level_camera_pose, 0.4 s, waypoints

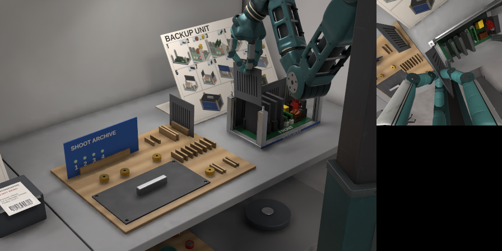R 161 586 1471, -1 100 -2, 93 1 -36, 0, tips 0 -6 151, 9 5 150, -5 3 152. Base. Camera 816, 0 46 89, 100 1 0
R540646618499600498593501464000t500500500i500500500m500500500 B500500500

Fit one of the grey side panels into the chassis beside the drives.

R539649619502600494594496465015t500518489i479488485m524486481
